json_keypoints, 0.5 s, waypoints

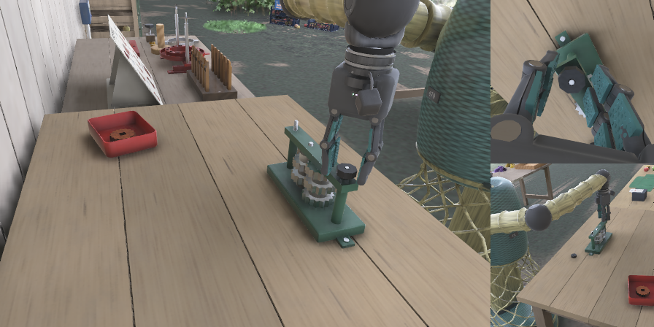R 550 416 134, 0 0 -100, 86 -50 0, 42. Base. Camera 742 909 418, -6 -86 -50, -100 4 4
{"arm": {"points": [550.2, 415.9, 254.3, 523.5, 432.0, 134.4, 577.0, 400.7, 134.3]}, "base": [0.0, 0.0, 0.000]}

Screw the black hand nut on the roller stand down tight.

{"arm": {"points": [550.1, 415.5, 254.4, 540.9, 421.6, 134.4, 559.2, 410.3, 134.3]}, "base": [0.2, 0.0, 0.000]}
